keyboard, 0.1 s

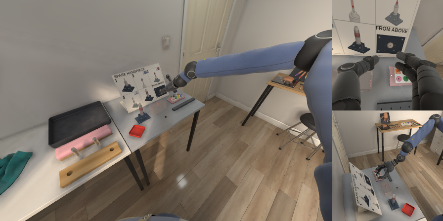R -6 472 790, -37 65 66, 82 -12 56, 43, tips 0 -34 176, 15 32 178, -15 32 178. Base. Camera 597, 0 66 75, 100 0 0

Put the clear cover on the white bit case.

> a13 r2 s17 q1 j2 x1
